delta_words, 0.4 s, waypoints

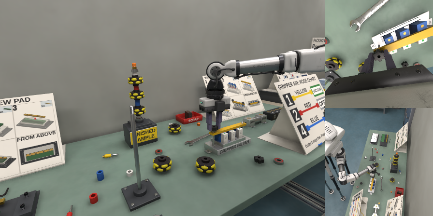R 194 279 663, 0 100 0, 96 0 29, 30. Base. Camera 1238, -1 28 96, 100 5 0

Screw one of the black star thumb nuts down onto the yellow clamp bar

R down 2 near 2 cw 57 close 29 B500500500
